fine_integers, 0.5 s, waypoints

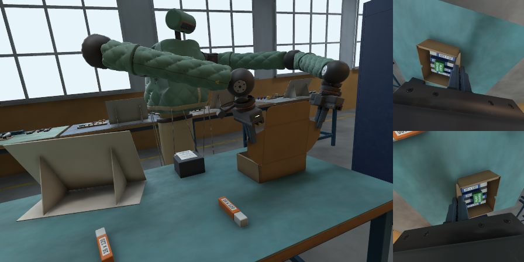R 848 -180 991, -6 28 -96, -97 19 12, 2. L 910 128 993, -16 -23 -96, 97 -20 -11, 2. Base. Camera 1352 -713 1203, -83 51 -22, 54 84 -10
84807,-18036,99141,-18809,23242,3862,171,90960,12819,99264,23320,19400,-4232,180,0,0,0

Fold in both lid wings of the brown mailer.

83516,-17590,99360,-15837,25219,3218,27,89538,12885,99390,20748,21864,-3578,42,-1,2,-1
